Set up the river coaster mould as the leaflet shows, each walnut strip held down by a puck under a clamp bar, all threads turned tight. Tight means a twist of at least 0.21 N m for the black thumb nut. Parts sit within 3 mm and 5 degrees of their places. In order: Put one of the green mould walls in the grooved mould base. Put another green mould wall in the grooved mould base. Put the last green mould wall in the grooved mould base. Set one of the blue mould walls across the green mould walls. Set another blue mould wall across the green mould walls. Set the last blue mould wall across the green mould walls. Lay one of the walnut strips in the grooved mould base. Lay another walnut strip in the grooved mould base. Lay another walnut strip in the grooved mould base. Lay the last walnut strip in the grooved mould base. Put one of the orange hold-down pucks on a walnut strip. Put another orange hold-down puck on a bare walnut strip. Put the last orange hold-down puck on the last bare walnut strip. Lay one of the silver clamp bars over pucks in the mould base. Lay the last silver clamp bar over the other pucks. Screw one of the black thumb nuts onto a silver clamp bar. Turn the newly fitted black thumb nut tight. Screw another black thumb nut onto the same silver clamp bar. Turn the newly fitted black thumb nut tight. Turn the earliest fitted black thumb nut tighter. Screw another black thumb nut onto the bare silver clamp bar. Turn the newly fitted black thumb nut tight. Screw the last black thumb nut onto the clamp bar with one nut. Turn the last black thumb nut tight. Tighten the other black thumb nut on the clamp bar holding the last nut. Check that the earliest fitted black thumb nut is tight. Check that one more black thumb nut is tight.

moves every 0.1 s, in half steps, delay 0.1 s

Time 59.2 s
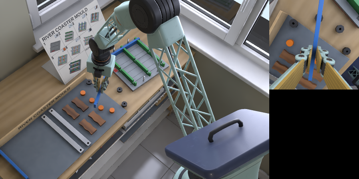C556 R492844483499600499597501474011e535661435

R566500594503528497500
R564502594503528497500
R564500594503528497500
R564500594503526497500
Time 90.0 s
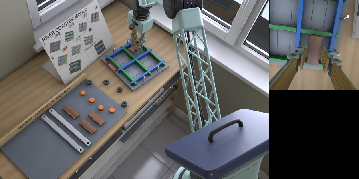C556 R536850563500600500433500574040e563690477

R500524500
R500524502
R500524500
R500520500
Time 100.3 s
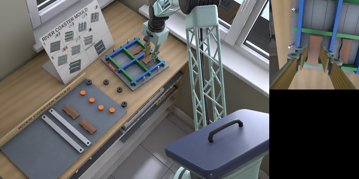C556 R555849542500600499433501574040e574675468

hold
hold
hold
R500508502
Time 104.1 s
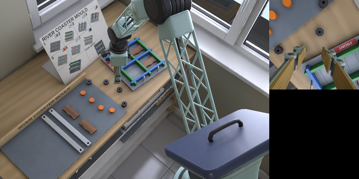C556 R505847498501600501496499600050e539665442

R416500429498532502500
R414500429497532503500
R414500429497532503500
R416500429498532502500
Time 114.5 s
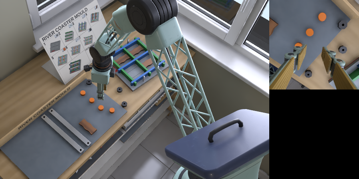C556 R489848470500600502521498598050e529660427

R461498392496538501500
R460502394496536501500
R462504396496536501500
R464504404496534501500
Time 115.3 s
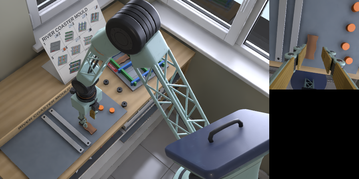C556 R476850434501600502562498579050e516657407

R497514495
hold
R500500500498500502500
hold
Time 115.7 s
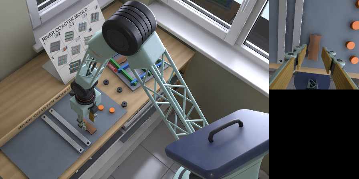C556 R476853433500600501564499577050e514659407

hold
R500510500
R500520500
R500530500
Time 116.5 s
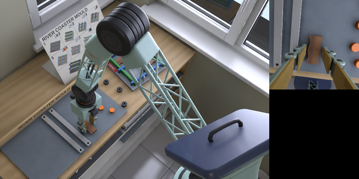C556 R476860432500600500564500577050e509665411

hold
R500500500
hold
R500500500500500500460
R500500500500500500460
R500500500500500500460
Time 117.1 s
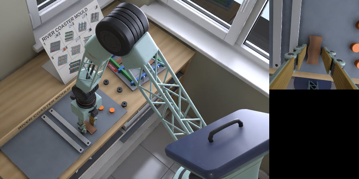C556 R476861432500600500564500577050e509665411

R500500500500500500460
R500500500500500500490
R500500500500500500490
R500500500500500500490
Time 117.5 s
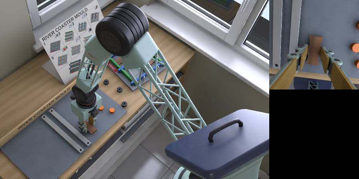C556 R476861432500600500564500577040e509665411

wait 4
R500488500500498500500
R503472503500494500500
R512454518500484500500
R525448537500476498500
R538454559498468498500
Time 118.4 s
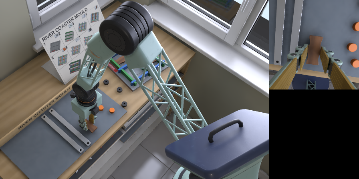C556 R477855434499600501560500580040e513661409

R548466575498466498500
R554480584500464500500
R556488586502464500500
R556496586503464497500
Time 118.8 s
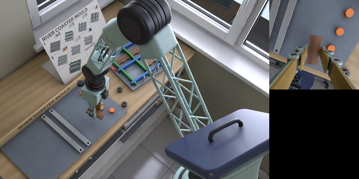C556 R487847451499600498535502594040e528656419

R557500588503464497500
R557502588503464497500
R557500588503464497500
R556500586503464497500
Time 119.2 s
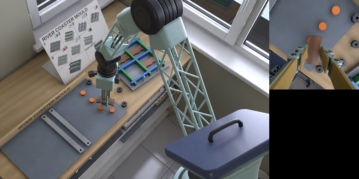C556 R499847469499600498508502600040e536658430

R556500586503464497500
R556502586506464499500
R557502588504464499500
R559502587504464499500
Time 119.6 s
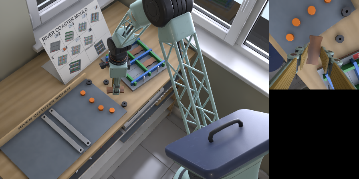C556 R509846485499600498485502599040e543659438

R557502588503464497500
R556500586503464497500
R556502586503464497500
R553502580504466499500
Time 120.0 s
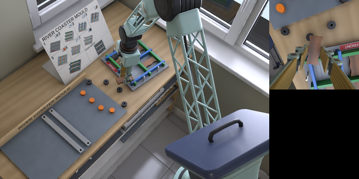C556 R523846505499600498456501590040e554664450

R546502576504468499500
R538504561504474499500
R531510548503480497500
R519512531503486497500
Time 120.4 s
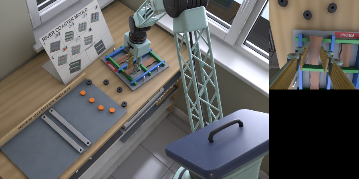C556 R532847520499600498438501578040e560668457

R510512518504490499500
R504510507
hold
hold
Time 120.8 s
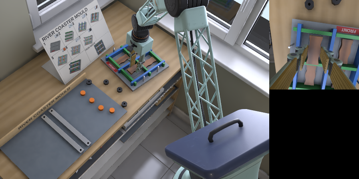C556 R534849523500600499433500574040e560670459

hold
R500508498
R498516498
R498522500
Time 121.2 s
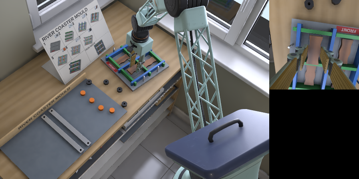C556 R534850523500600500433500574040e560670459

R500524500
R500524500
R500524500
R500520500
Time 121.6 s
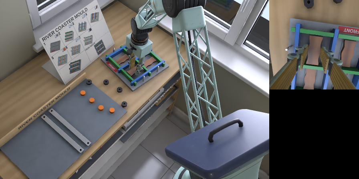C556 R534855523500600500433500574040e559674462

R500516500
R500508500
hold
hold
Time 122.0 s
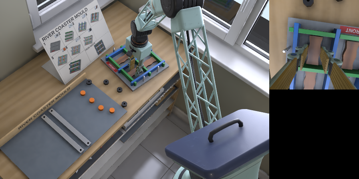C556 R534858523500600500433500574040e558675463

R500500500500500500510
hold
hold
hold
hold
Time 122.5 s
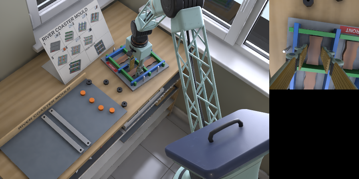C556 R534858523500600500433500574050e558675463

hold
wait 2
R500484500500500500489
R500466498
R495452487
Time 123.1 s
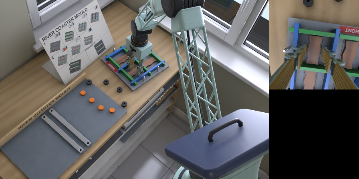C556 R534855523500600500433500574050e559673461

R487454470500502500500
R472466441500504498500
R460484413500506498500
R452496398498506498500
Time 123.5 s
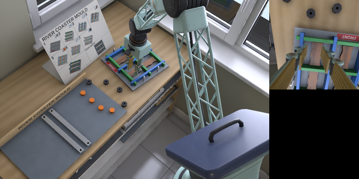C556 R530848514500600501435499576039e558666454

R453500394498504500500
R453500394496504501500
R451500394496506501500
R452500396496506501500
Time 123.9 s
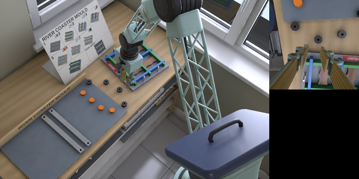C556 R519847489500600502438499578039e548659440

R454500396496506501500
R454502398
R456502403496504501500
R463510420496504501500
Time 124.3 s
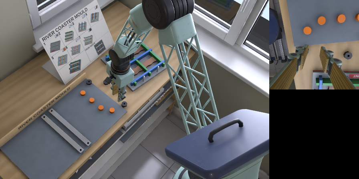C556 R509848468500600502441498581039e539655428

R473516436494504501500
R483520461
R489520480496502501500
R497514495
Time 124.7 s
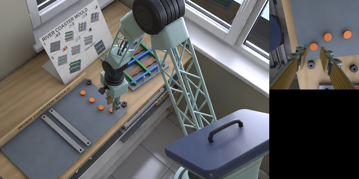C556 R505851458500600501442499582039e534656425

hold
hold
R498500500498500500500
hold
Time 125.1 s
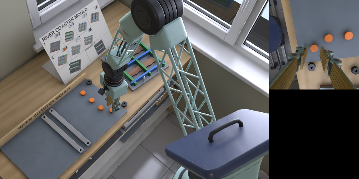C556 R505852458500600500443500582039e533657426

hold
R502510502
R502522502
R500532502
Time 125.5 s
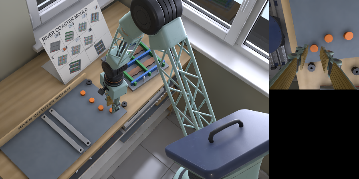C556 R505854458500600500443500582039e532659428

R500534500
R500530500
R500520500
R500510500
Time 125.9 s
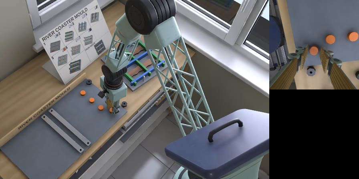C556 R505860458500600500443500582039e529663432

hold
hold
hold
R500500500500500500461
hold
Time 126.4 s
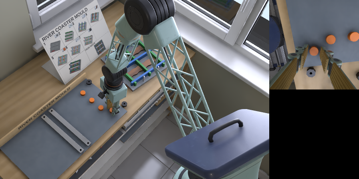C556 R505861458500600500443500582039e529663432

hold
hold
hold
hold
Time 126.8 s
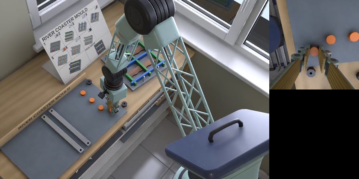C556 R505861458500600500443500582026e529663432

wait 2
R500484500
R501466504
R507448521
R514444546
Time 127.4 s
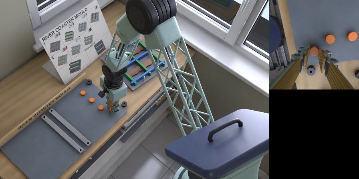C556 R505856459500600500443500582026e533659429

R523452575
R528470598500502500500
R533488609
R535496609502502500500
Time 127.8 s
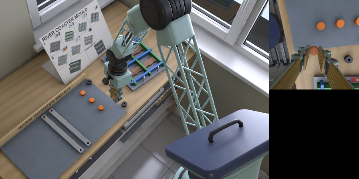C556 R510847475499600499443501582026e543658435

R533500609504502499500
R533502611
R533502611
R535502611504502499500
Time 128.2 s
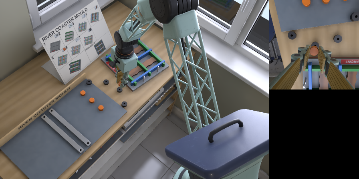C556 R516847496499600498444501583026e548662444

R535502611
R533502611
R533502611506502499500
R533504611
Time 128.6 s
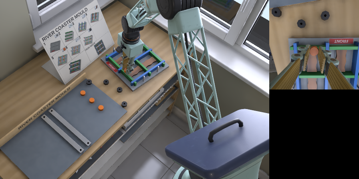C556 R524846522499600498445501583026e555671458

R533504611
R533502609504502499500
R532502606
R530504598
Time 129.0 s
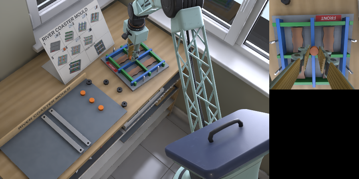C556 R530847542500600498446502584026e559678466

R525506585
R521510565506502499500
R514514544
R506516525
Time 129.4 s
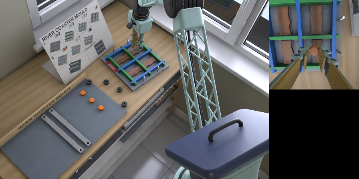C556 R536848561500600498447501585026e563688476

R502510510
hold
hold
R498508498
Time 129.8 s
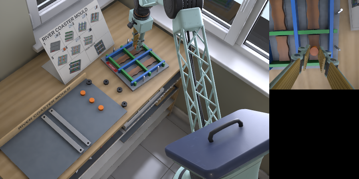C556 R536849563500600500447500585026e563689476

R498516500
R500522500
R500524500
R500520500
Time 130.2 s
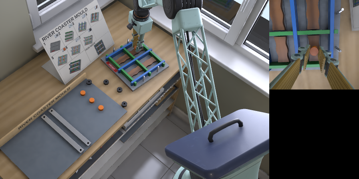C556 R536853563500600500447500585026e563691478

R500514500
R500506500
hold
hold
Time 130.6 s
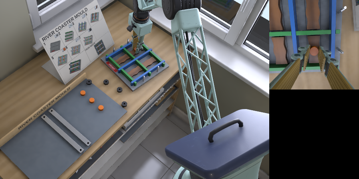C556 R536855563500600500447500585026e562692478

R500502500500500500513
hold
hold
hold
hold
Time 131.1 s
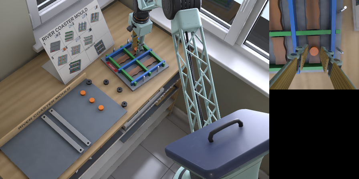C556 R536855563500600500447500585040e562692479

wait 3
R500484500
R497468495
R484460475
R469468452
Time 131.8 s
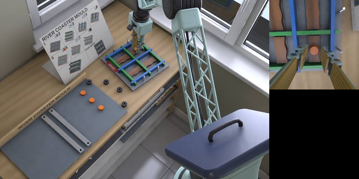C556 R536852562500600500447500585040e563690477

R453480429
R444490414500498498500
R438498407
R438500407498498500500
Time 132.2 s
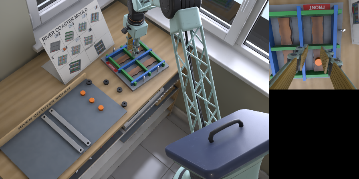C556 R527847549500600501446499584040e557681468

R440500407496498501500
R440500405
R438500405496498501500
R438498407
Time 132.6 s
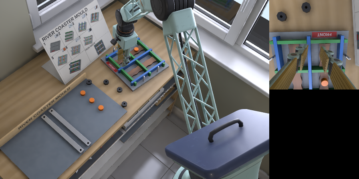C556 R514848529501600502445499584040e549674458

R438500407
R438502407496498501500
R440500405
R438500407496498501500
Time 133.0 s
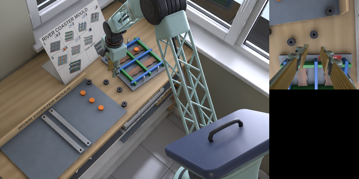C556 R501848509501600502445499583040e540669447

R438500407
R438500407
R441502411496498501500
R445504418
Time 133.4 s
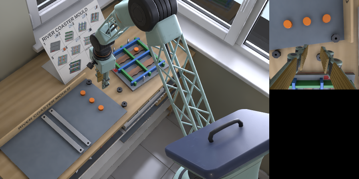C556 R487848487501600502444499583040e528665434

R454510431
R463514447
R476518468
R488520484497498503500
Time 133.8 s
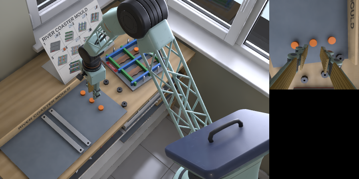C556 R479849474501600502443499582040e523665428

R497514495
hold
hold
hold
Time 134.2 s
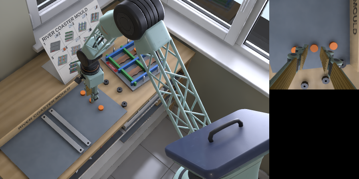C556 R477852472500600500443500582040e521666429

R500510502
R500522502
R500534502
R500534500
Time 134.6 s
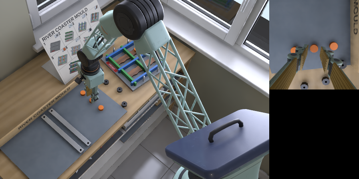C556 R477855472500600500442500582040e519669431

R500528500
R500520500
R502510500
hold
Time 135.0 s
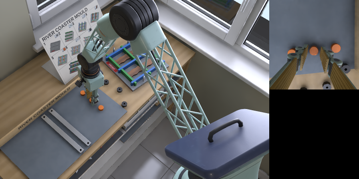C556 R477860472500600500443500582040e517672433

hold
hold
R498500500500500500461
hold
